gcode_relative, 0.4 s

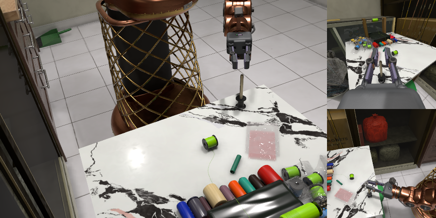R 699 28 807, 87 -50 -2, -50 -87 0, 18. Camera 1366 -421 1281, -75 24 -61, 38 92 -11

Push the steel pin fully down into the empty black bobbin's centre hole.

G91 G1 X-48.9 Y27.8 Z36.3 A0.0 B0.0 C0.2 S67.0
